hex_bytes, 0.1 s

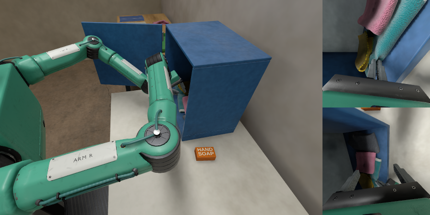R 67 510 610, 41 90 13, -86 43 -29, 96. L 98 648 800, 80 50 33, -45 87 -21, 4. Base. Camera 725, 0 70 72, 100 0 0

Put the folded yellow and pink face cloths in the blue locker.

80080080080080080021C7F981A7E0800800800F20800800800
